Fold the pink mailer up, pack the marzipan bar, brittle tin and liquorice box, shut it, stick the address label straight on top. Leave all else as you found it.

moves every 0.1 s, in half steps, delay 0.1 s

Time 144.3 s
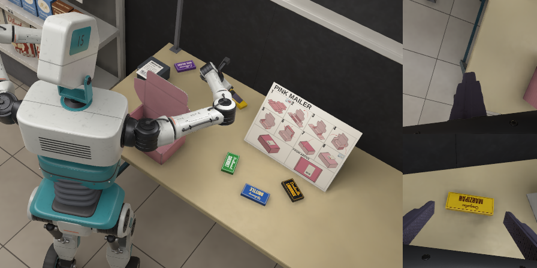C551 R576888634549579537560500420128e555816537 L413875612515599507598486487000e334791582

hold
hold
R500498500
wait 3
R511516506
R523534513
R530550520
R533554522500502500500
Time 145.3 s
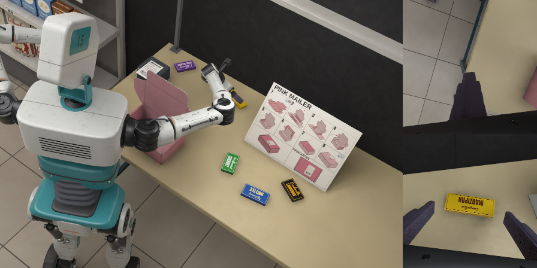C551 R579891635549579537560500420128e554817538 L413875612515599507598486487000e334791582

R529548521
R525540520
R521534515
R517528511
R509514508
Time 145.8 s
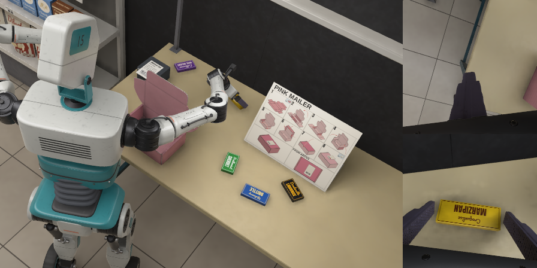C551 R586903641549579536560500420128e548824546 L413875612515599507598486487000e334791582

hold
hold
R500500500500500500460
R500500500500500500460
R500500500500500500460
hold
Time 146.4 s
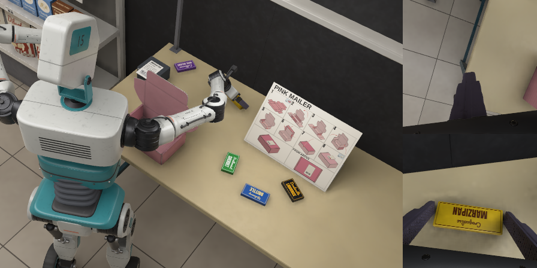C551 R588905642549579537560500420128e546825547 L413875612515599507598486487000e334791582

R500500500500500500490
R500500500500500500490
R500500500500500500490
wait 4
R497478497 L500480500
R492454494 L500462500
R489434488 L500452500
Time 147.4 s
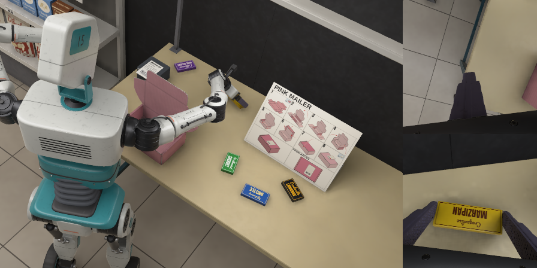C551 R587904641549579537560500420119e547824546 L413874612515599507598486487000e334790582

R486424483 L498458499
R476414470 L501474498
R467408455
R465406445
R463406444
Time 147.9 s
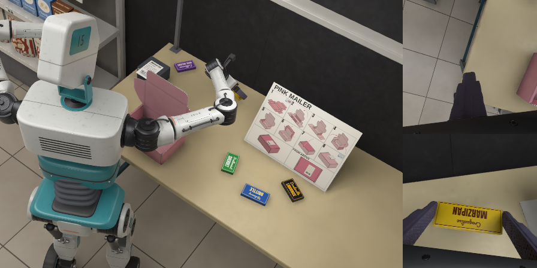C551 R581880633549579537560500420119e556814536 L413865612515599507598486487000e334787581

R465410445
R465414448e516470459
R467416449e511470468
R467420452
R473434460
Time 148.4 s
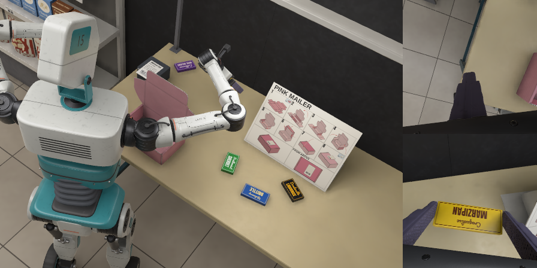C551 R572858620549579537560500420119e561806523 L413865612515599507598486487000e334787581

R482452472
R490476484
R498492496
hold
hold
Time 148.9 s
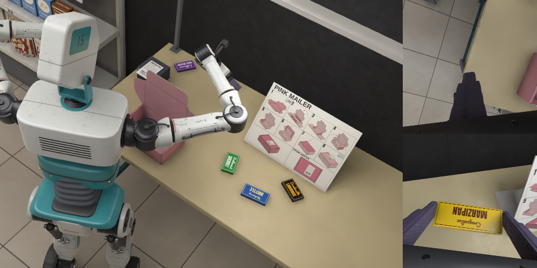C551 R568847613549579537560500420119e562804519 L413865612515599507598486487000e334787581

B500500499
B498500491
B496500476
R501500496 B493500460
R504500495 B490500447
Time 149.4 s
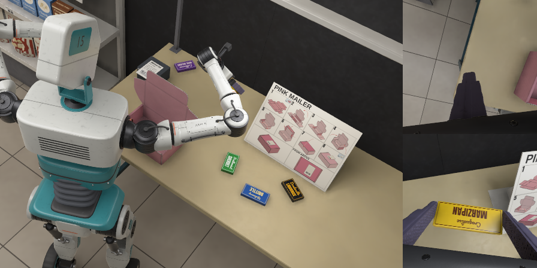C551 R571847608551579535557500418119e563804514 L417865612515599506598486484000e336787583

L503498500 B489501438
R500498497 B488501434
B488501434
B489501438
B491501446
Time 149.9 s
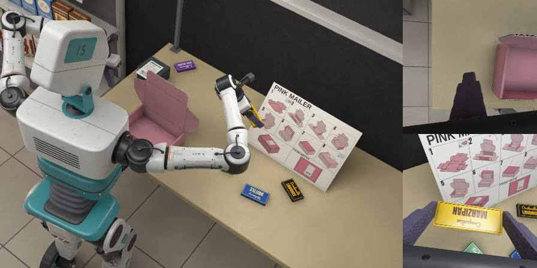C551 R594847561557579521535500406119e562804476 L445865604516599502591486460000e358787595

B493500459
B495500474
R500500503 L497500500
R499498504498500499500 L496502502
L497502503
